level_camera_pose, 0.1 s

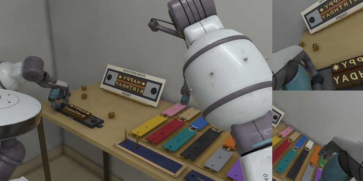R 176 275 669, 0 100 0, 64 0 77, 119, tips 21 -14 152, 30 130 154, 6 130 155. L -357 550 1130, 0 100 1, -39 1 -92, 7, tips 24 -38 133, 27 -76 135, 9 -54 84. Base. Camera 562, 0 38 92, 100 -1 0
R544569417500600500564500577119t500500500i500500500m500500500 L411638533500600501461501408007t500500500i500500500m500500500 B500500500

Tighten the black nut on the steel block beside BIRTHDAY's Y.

L411638533500600502460502408000t502484493i503516492m500500496
